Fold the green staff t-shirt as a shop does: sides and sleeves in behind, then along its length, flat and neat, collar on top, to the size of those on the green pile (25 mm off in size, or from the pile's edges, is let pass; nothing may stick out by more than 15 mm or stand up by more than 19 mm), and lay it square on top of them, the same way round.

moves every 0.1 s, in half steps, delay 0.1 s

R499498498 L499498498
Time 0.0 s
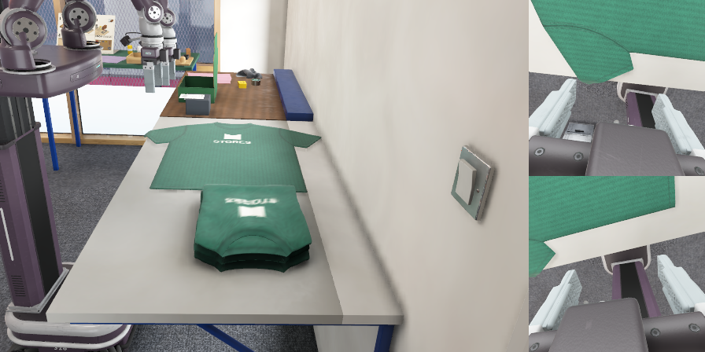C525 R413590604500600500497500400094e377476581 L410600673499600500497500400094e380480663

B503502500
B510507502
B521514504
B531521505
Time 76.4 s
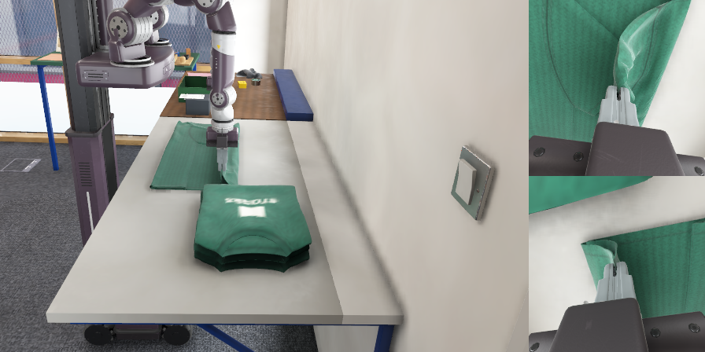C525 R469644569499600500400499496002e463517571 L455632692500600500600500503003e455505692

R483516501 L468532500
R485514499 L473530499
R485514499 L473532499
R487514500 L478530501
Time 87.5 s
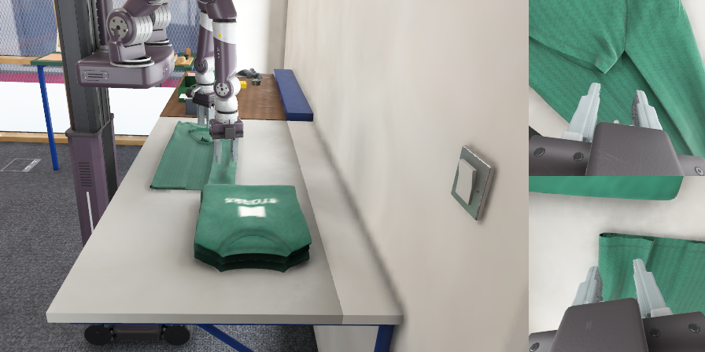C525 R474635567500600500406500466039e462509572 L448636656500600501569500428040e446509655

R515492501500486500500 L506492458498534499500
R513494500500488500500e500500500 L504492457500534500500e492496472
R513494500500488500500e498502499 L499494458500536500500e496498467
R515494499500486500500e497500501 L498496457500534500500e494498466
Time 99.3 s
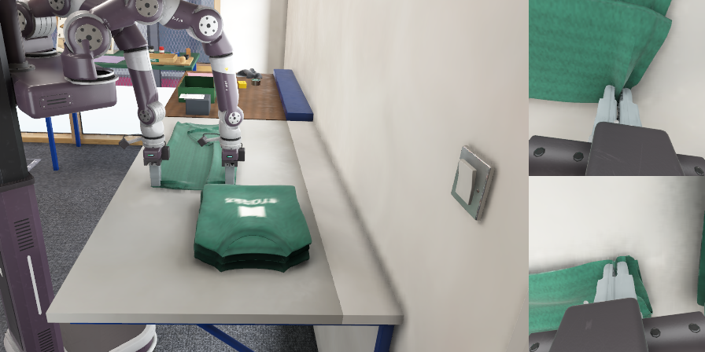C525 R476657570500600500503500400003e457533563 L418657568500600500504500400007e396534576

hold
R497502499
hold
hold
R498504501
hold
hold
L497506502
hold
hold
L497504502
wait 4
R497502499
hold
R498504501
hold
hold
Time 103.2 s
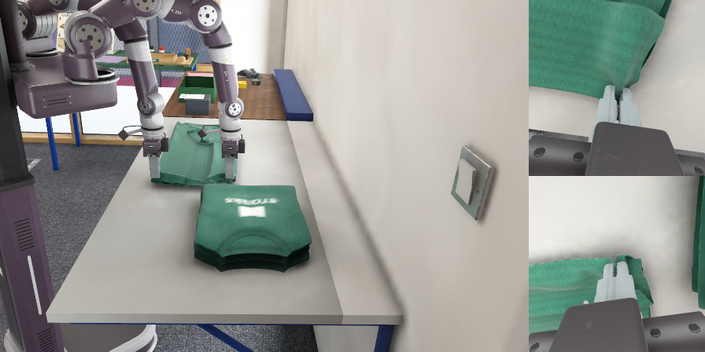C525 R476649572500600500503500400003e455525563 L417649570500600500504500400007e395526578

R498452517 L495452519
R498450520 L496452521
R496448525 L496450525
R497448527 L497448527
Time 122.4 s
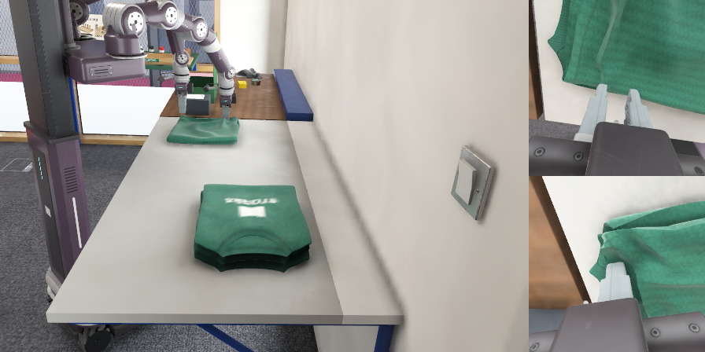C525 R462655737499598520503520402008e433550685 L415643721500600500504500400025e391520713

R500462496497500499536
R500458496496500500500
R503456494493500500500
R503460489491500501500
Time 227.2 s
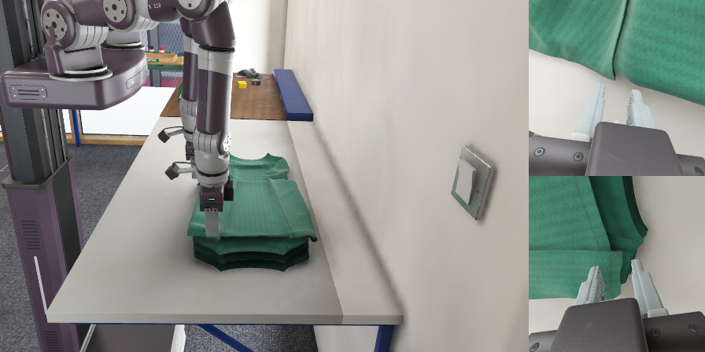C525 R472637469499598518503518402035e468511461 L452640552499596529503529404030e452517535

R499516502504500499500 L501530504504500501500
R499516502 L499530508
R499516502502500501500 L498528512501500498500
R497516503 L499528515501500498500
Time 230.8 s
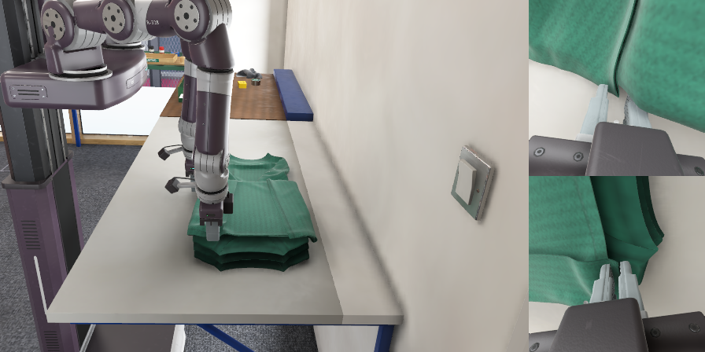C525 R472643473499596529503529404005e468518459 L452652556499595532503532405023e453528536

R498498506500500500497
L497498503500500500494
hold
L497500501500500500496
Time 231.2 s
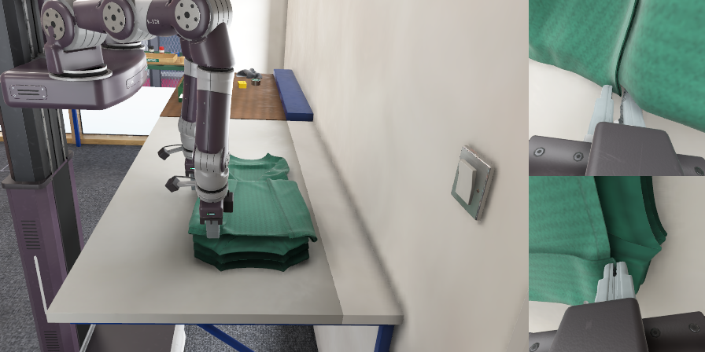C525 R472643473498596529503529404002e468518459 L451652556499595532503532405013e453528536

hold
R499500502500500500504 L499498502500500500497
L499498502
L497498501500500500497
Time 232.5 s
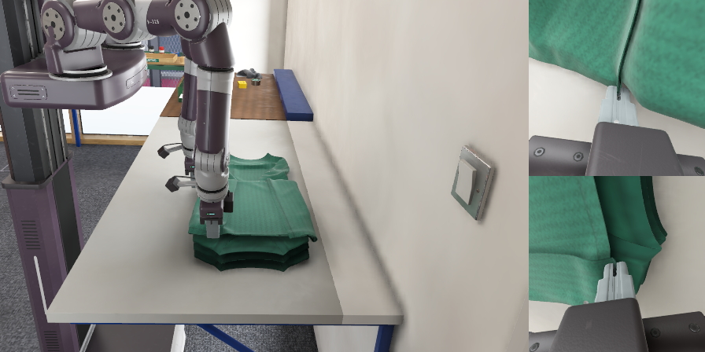C525 R472643473498596529503529404002e468518459 L451650556499595531503531405003e454525537

R499494502 L492466518494500500500
R499494502 L493462521492500499500
R499494504 L492456525492500499500
R499494504e501500503 L492452529491500501500e516452535
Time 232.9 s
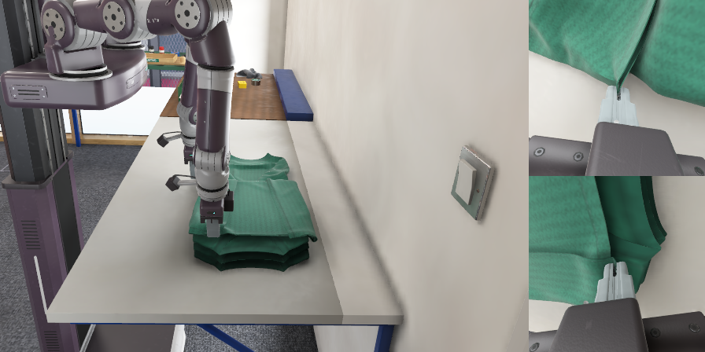C525 R472642473498596529503529404002e468517459 L450642560499597525503525403003e455516542

R499492502 L495448534489498501500e517450542
L496446537489498501500
R499494502 L499442540489500501500
R499492502 L500438544490500499500
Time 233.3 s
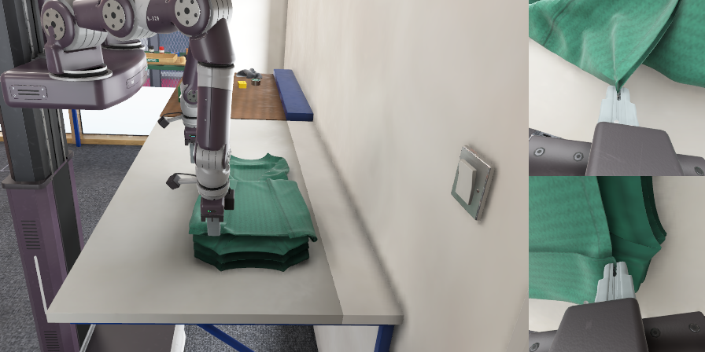C525 R472641473498596529503529404002e468516459 L450630567499599516504516401003e458504553

L503438547490500499500
R499494502 L505438548492500499500
R502496501 L507444547491500501500
R502496501 L510452546492500499500
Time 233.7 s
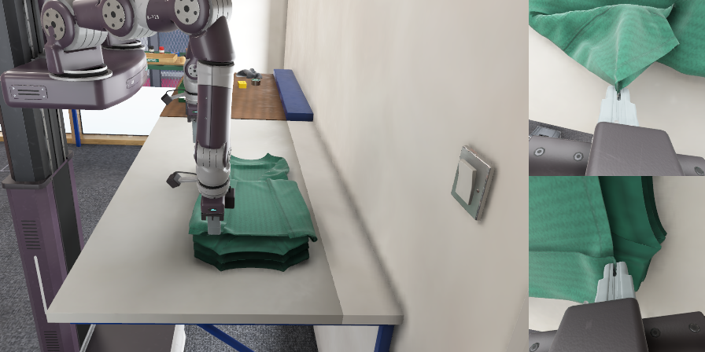C525 R473640473498596529503529404002e468515459 L451617576500600508504508400003e458490569

R502496501 L513464542494500500500
R504494501 L517476537494500500500
R504496501 L529484533494500500500
R506496502 L542488531
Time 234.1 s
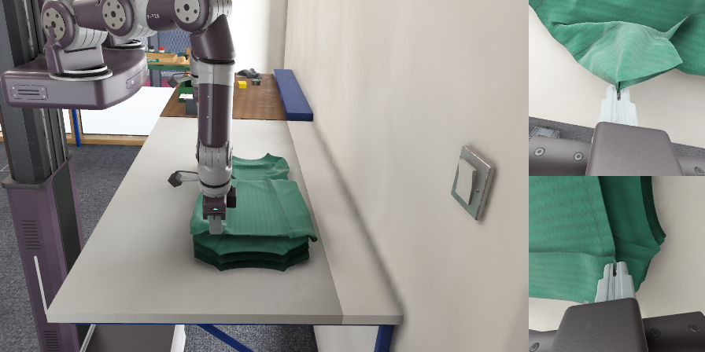C525 R474639473498596529503529404002e468515460 L454611583499600504504504400003e457484582

R506496500502500501500 L555490529496500499500
R506496500 L559492524496500499500
R504498499e499502502 L551494517496500499500e519498524
R504498501501500498500e500502500 L536498512e514500507
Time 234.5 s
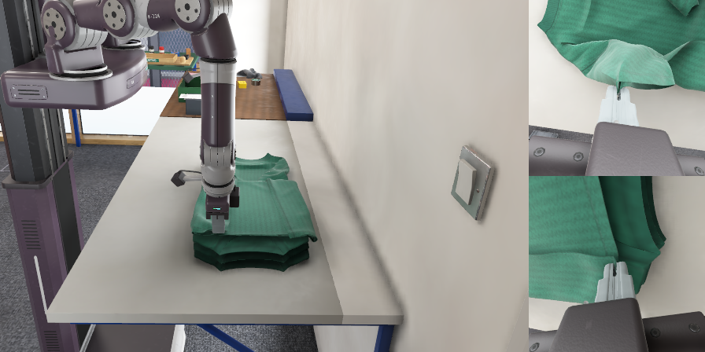C525 R475639473498595530503530405002e468515460 L466610589500600500504500400003e459483589

R502498501 L528500510e508506509
R500498500 L528498510e504506508
R502496501 L537502510
R504498501 L551512513
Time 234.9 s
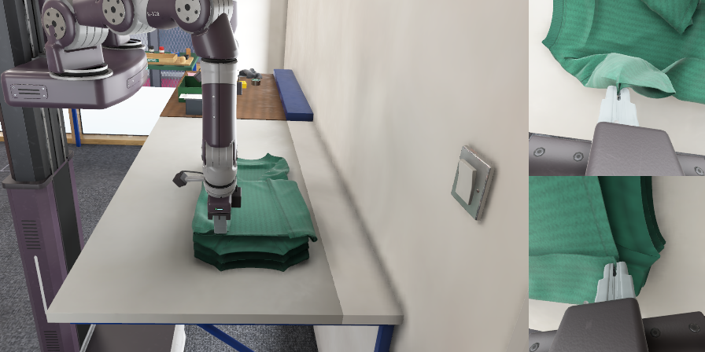C525 R476639473498595530503530405002e468515460 L473610591500600500504500400003e460484591

R506498502 L559520512
R506500502 L562526511
R506500502 L558532509
R506500502 L552534507
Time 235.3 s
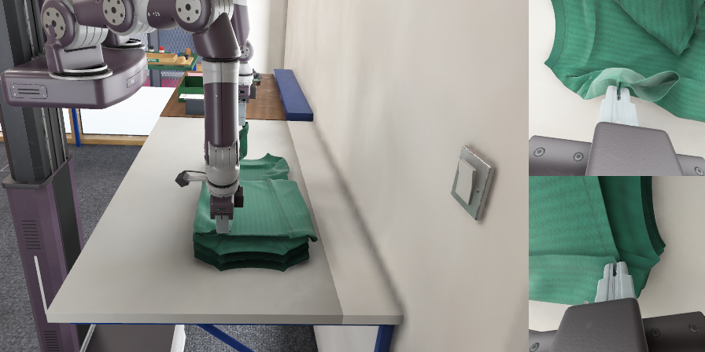C525 R478639473498595530503530405002e469515460 L486615593499600500504500400003e465492592

R504500499 L546534503
R504502499 L540534499
R504502499 L535534497
R504502501 L528536497
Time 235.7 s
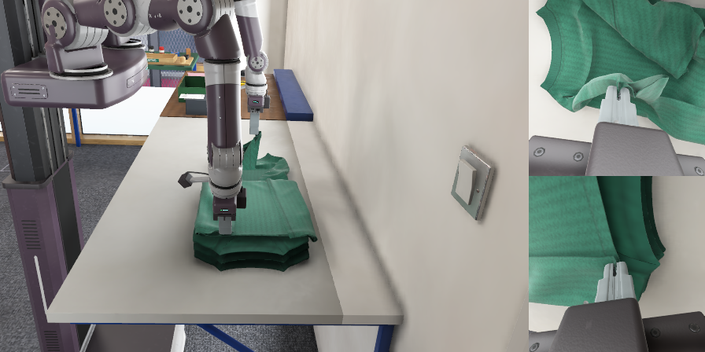C525 R479640473498595530503530405002e469516461 L496622593499600500504500400003e469502592

R504502501 L522534497
R502502501 L518532496
R502502501 L515528494
R501502503 L510526495
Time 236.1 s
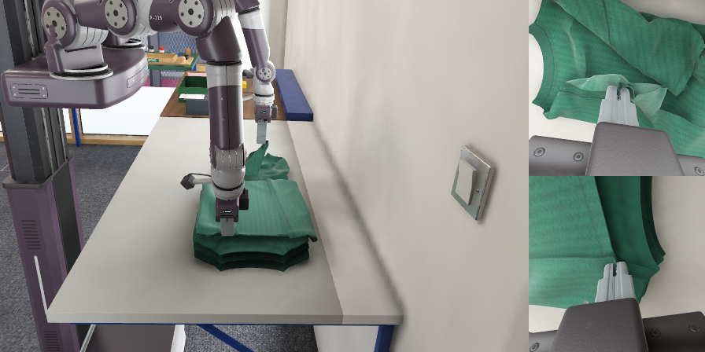C525 R480641473498595530503530405002e469517461 L501630592499600500504500400003e472510591

R501502503 L508522496
L508516496
L503510497
L500502500
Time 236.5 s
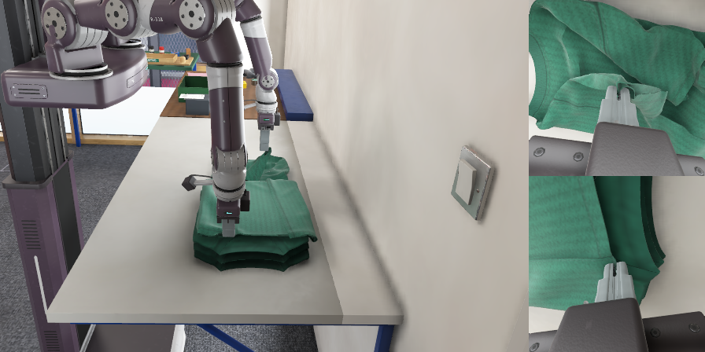C525 R481641473498595530503530405002e469517461 L503634591500600500504500400003e473514591

hold
hold
hold
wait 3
L496488501
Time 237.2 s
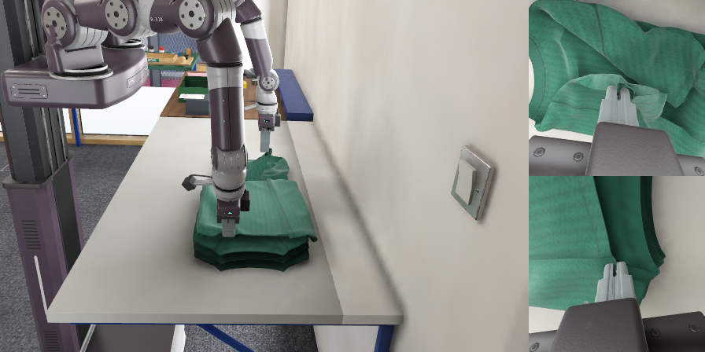C525 R481641473498595530503530405002e469517461 L503635591500600500504500400003e473514591

L491478501
L487468502
L483460501
L477452500
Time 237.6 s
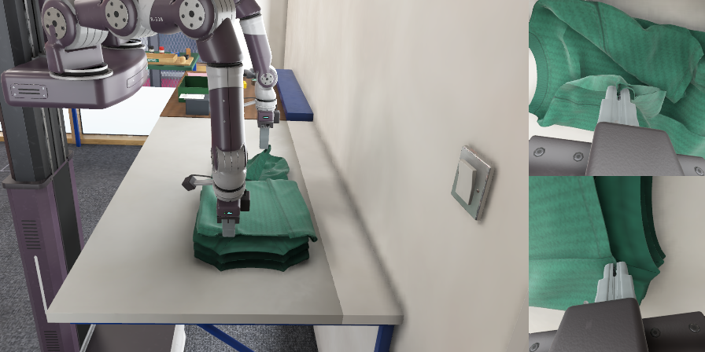C525 R481641473498595530503530405002e469517461 L501630591500600500504500400003e471508591

L472446501
L466444499
L462444500
L460446499
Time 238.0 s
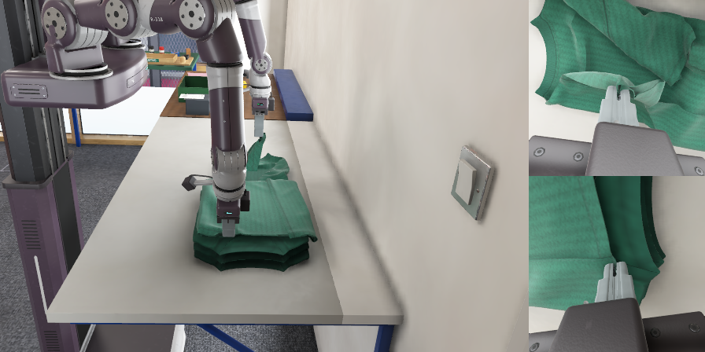C525 R481641473498595530503530405002e469517461 L495619591501600500504500400003e467495591

L456450500
L452452498499500502500
L448456499499500504500
L444458498
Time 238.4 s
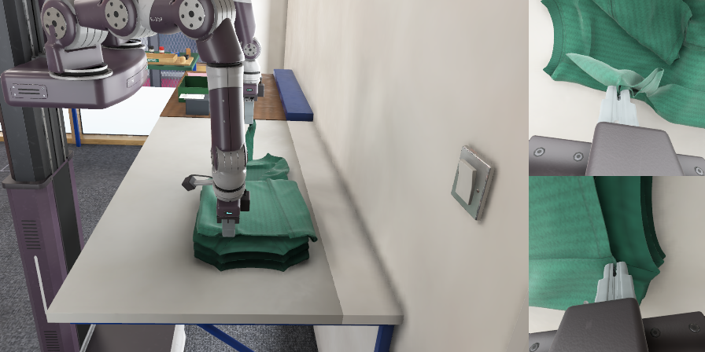C525 R481641473498595530503530405002e469517461 L486608590500600500504500400003e461484590

L439460498500500506500
L436466497
L434472496499500508500
L434480496499500508500
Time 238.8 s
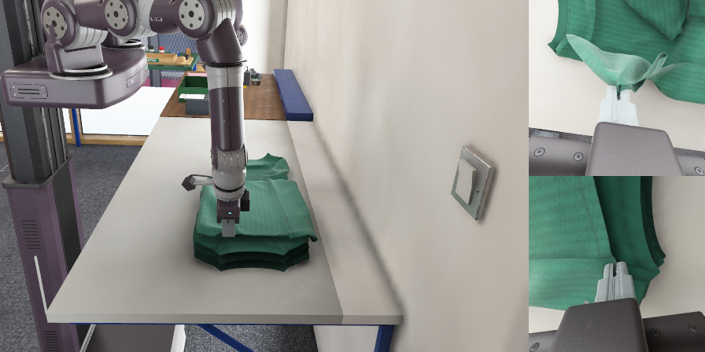C525 R481641473498595530503530405002e469517461 L474601590497600500504500400003e454476590

L434486496499500510500
L434490496501500511500
L432490496500500513500
L432494496500500513500
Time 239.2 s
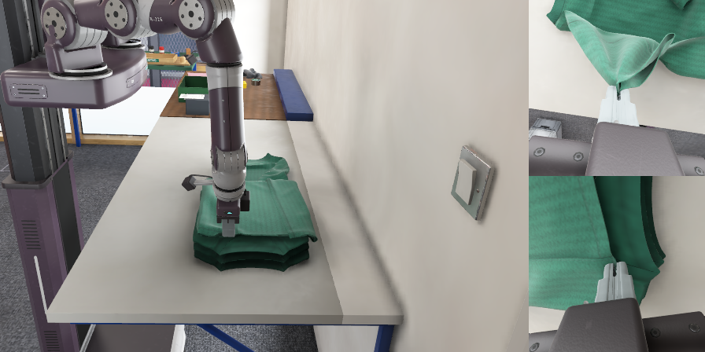C525 R481641473498595530503530405002e469518461 L460598588491600500504500400003e450472589

L436498495498500512500
L442508497499500510500
L446516498499500510500
Re501500498 L451524500499500510500e513526498
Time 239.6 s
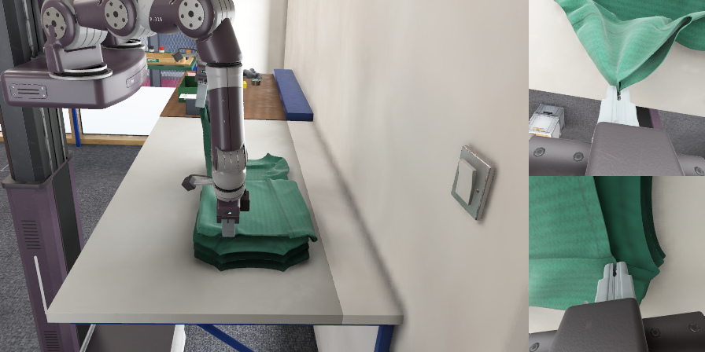C525 R480641473498595530503530405002e469518461 L448599587483599499504500400003e451473588

L458530500499500508500
L466530501500500506500
L470528500501500504500
L477524500501500504500
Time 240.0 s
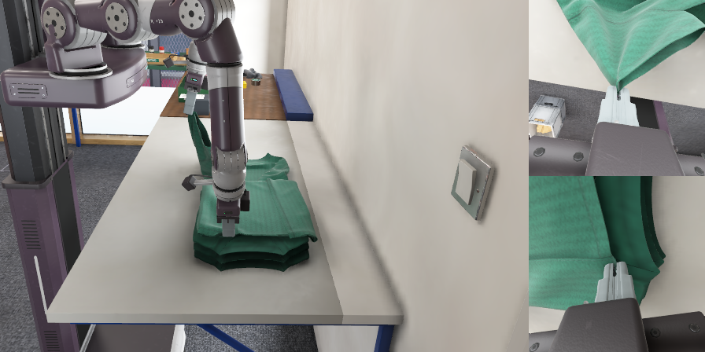C525 R481641473498595530503530405002e469517461 L440605587477597499504500400003e455480588

L482518502
L489508502
hold
L497500501
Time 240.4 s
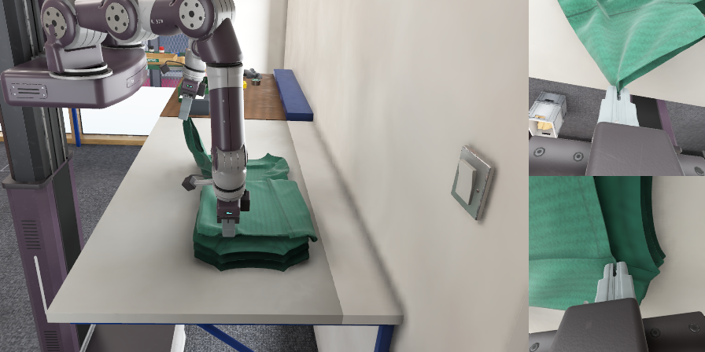C525 R481641473498595530503530405002e469517461 L437608587475597499504500400003e456483588

hold
hold
hold
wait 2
L506498502
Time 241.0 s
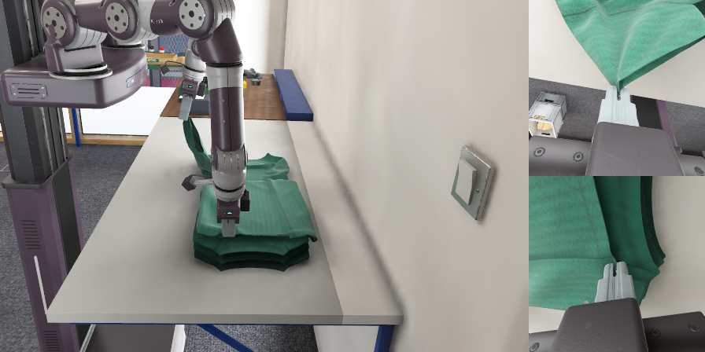C525 R481641473498595530503530405002e469517461 L437608587475597499504500400003e456483588

L516498501499500497500
L528500503499500496500
L539500505500500494500
L546500507501500492500
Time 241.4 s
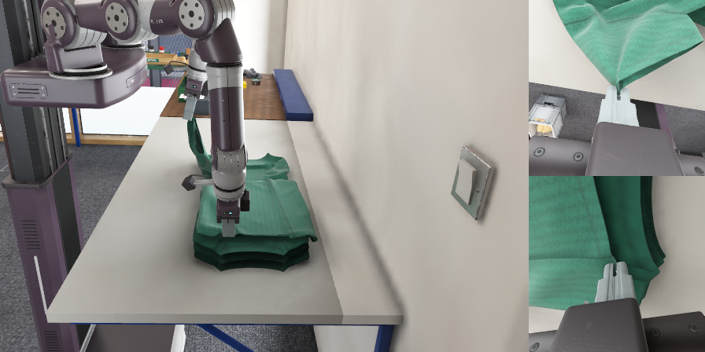C525 R481641473498595530503530405002e469517461 L443608588477597499504500400003e457483588

L554500508499500489500
L559502507499500489500
L561502506501500492500
L564504505501500492500
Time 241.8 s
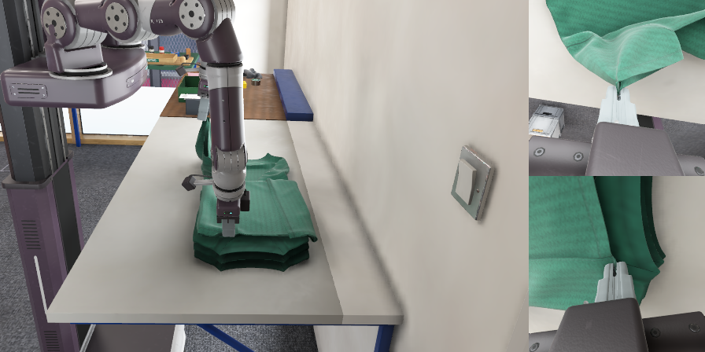C525 R481641473498595530503530405002e469517461 L455609589484599499504500400003e458483589

L566508506499500489500
L566512506499500489500
L566516506499500489500
L564518505501500490500
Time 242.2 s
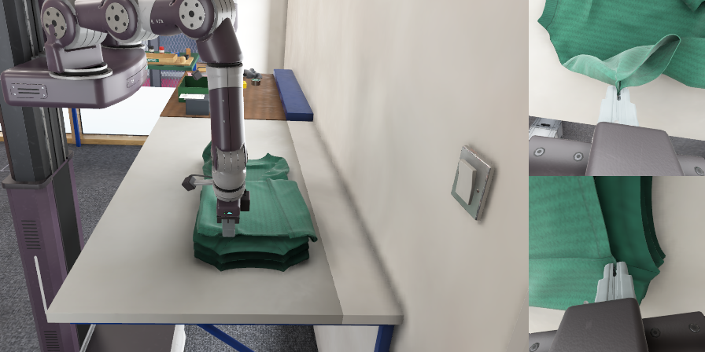C525 R481641473498595530503530405002e469517461 L469612590490599499504500400003e461486590

L562522504501500490500
L560524504501500492500
L558526505499500491500
L554530504499500491500
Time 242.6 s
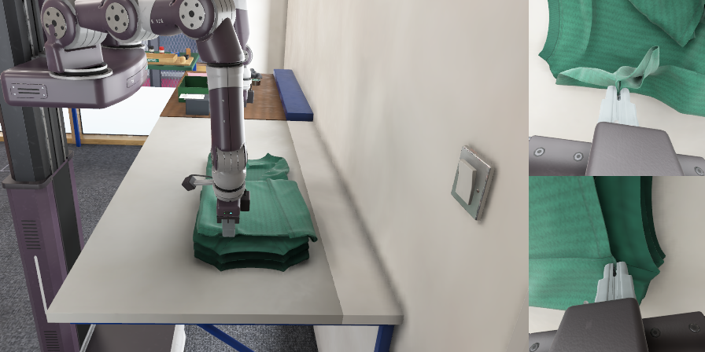C525 R481641473498595530503530405002e469517461 L482617591495600500504500400003e465493591

L552534503
L550538502500500494500
L548542502
L542542502
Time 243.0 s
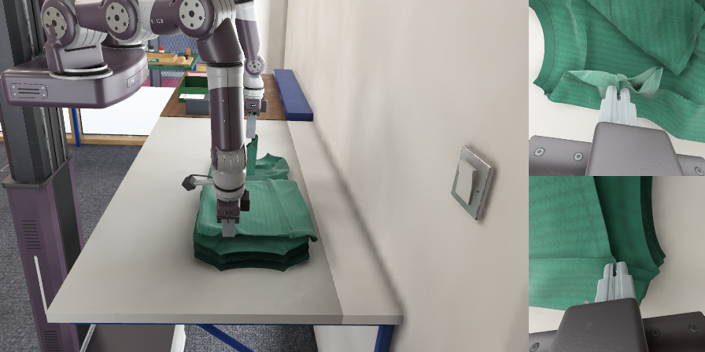C525 R481641473498595530503530405002e469517461 L493625591499600500504500400003e469503591

L540538501
L536536500
L530534500
L523530500
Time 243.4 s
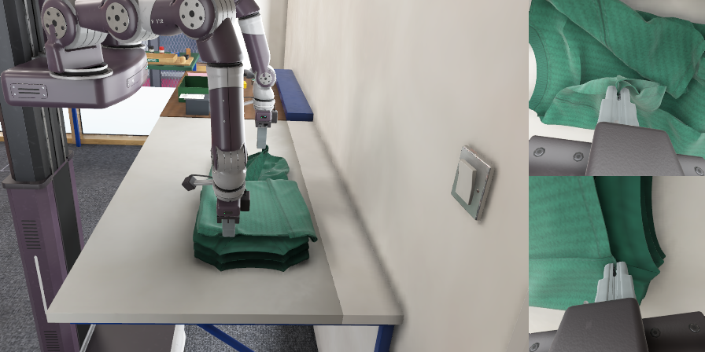C525 R481641473498595530503530405002e469517461 L501634591499600500504500400003e472513591

L519526500
L515522501
L510516501
L504508501501500498500
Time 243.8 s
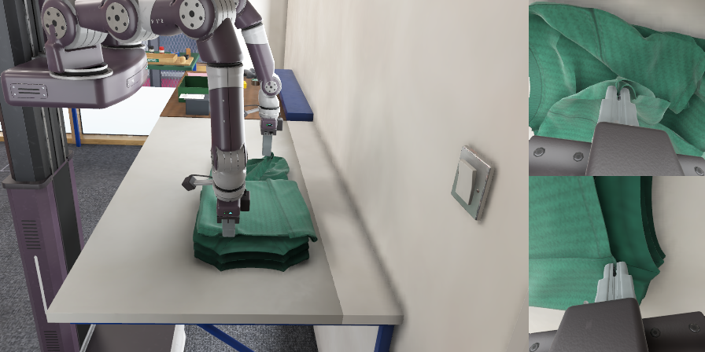C525 R481641473498595530503530405002e469517461 L505639591499600500504500400003e473519591

L500502500
hold
hold
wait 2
L493494496
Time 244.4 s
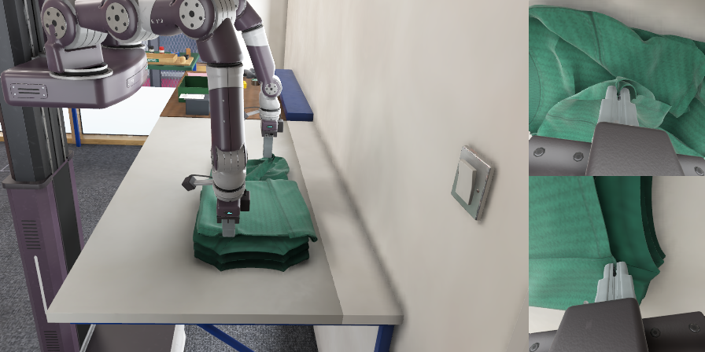C525 R481641473498595530503530405002e469517461 L505639591500600500504500400003e473520591

R497498501502500501500 L487490489502500501500
L479488480504500499500
R498500499 L472486476506500500500
L465486471508500501500
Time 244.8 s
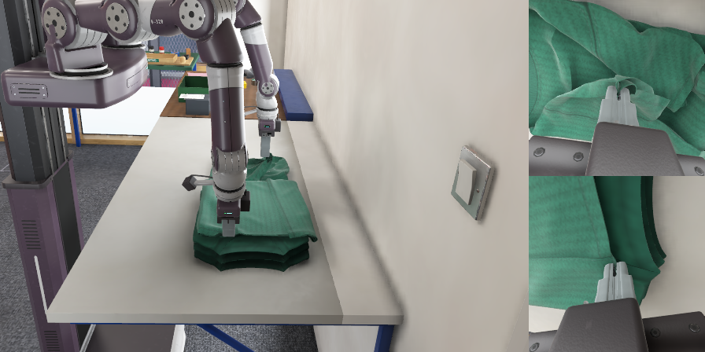C525 R481641473498595531503531405002e469518461 L502637587500600503504503400003e472516587

R497500501 L460488469508500501500
L457490471508500501500
R497500501501500498500 L454496474510500501500
L451500475512500502500
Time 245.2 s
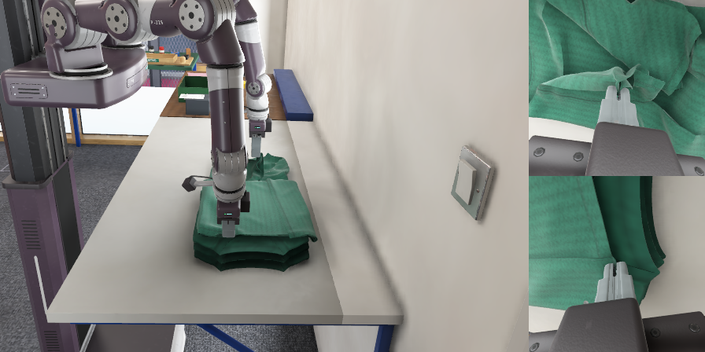C525 R481642473498595531503531405002e469518460 L493635581500600510503510401003e470512579

L449504476513500500500
R497500501500500500500 L446510479513500500500
L445514481513500500500
Re500502500 L446516484515500501500e486516455
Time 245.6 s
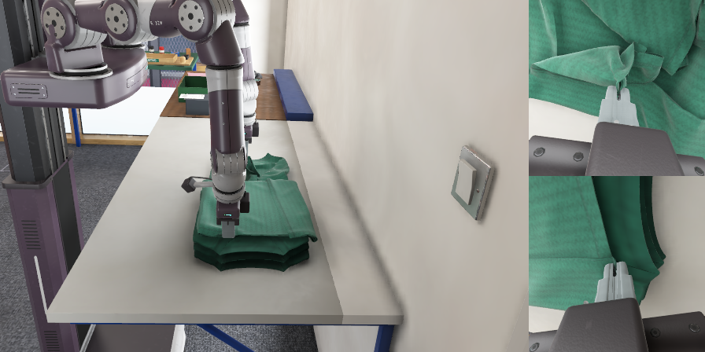C525 R480642473498595532503532405002e469518460 L483637576499598519503519402003e466513569

R499500502 L452518486515500501500
L456522487515498501500
R497500501502500501500 L460524488513498500500
L465528490513500500500
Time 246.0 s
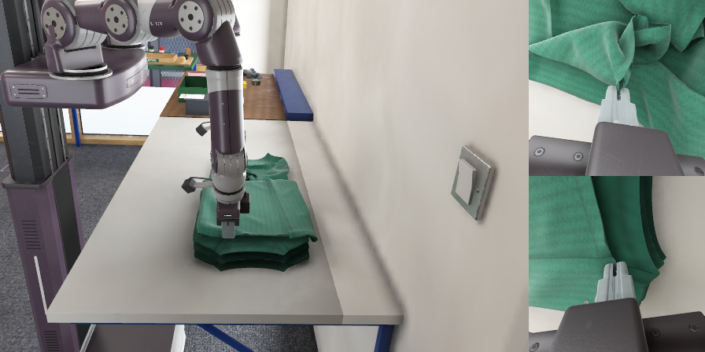C525 R480642473498595532503532405002e469519460 L474642573499596529504530405003e463518560

L470530494511500499500
R499500504 L474528495508500501500
L480524497508500501500
L484520499506500500500
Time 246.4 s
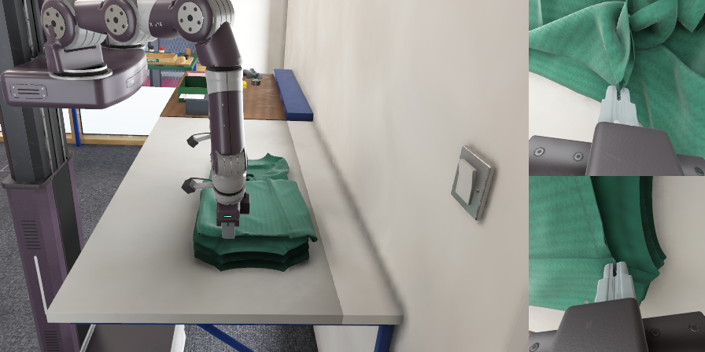C525 R480642473498595532503532405002e469519460 L469648571498593537503537407003e461526555

R497500501 L487514500504500499500
L494506500
hold
hold
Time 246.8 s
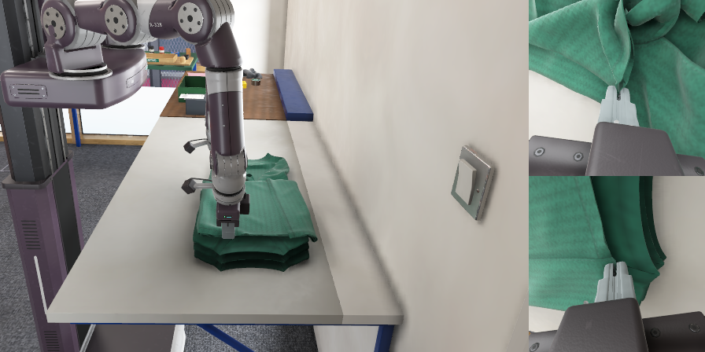C525 R480642473498595532503533405002e469519460 L467650571499592538503539408003e460528553

L495498496502500501500
L493498489504500499500
L491498484506500500500
L491498482
L493498485504500501500
